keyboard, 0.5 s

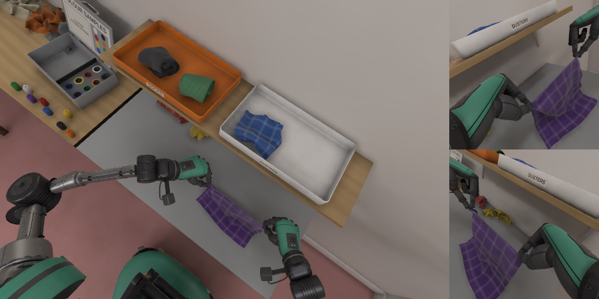R 219 769 82, -25 92 31, 17 -28 95, 0, tips 15 40 125, 17 50 125, 6 45 63, -10 43 56, -22 42 51. L 28 771 214, 37 92 -15, -84 26 -48, 0, tips 16 -39 125, 17 -52 126, 6 -45 63, -10 -43 56, -22 -42 51. Base. Camera 978, 10 91 40, 99 -11 0

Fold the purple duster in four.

R> d21 f37 w29 i4 l1 L> d21 f36 w28 i3 l4
